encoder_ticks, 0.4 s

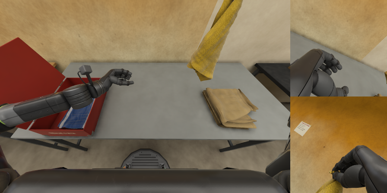R joints 69 57 -13 100 101 -57 -9, 488 -266 574, 58 58 -57, 40 41 82, 0, tips 16 43 124, 22 55 127, 2 53 126, -13 47 122, -28 49 109. L joints 62 64 -72 137 15 -39 141, 430 74 281, 24 -91 -34, -97 -25 0, 42, tips 15 -18 125, 21 -75 126, 4 -75 125, -13 -76 122, -28 -78 109. Torso joints 317. Base. Head 0 52. Camera 78 -1 600, 60 0 -80, 0 -100 0
2830,2695,1901,3185,3192,1395,1942,0,16,43,124,22,55,127,2,53,126,-13,47,122,-28,49,109,2753,2772,1229,3604,2223,1606,3652,42,15,-18,125,21,-75,126,4,-75,125,-13,-76,122,-28,-78,109,317,0,0,2048,2049,2634

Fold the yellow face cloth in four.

2872,2646,1843,3193,3120,1418,1993,0,21,82,100,19,27,113,5,42,120,-13,47,121,-27,49,109,2752,2772,1229,3604,2223,1606,3652,42,15,-19,125,21,-75,126,4,-75,126,-13,-76,121,-28,-78,109,317,0,0,2048,2049,2633
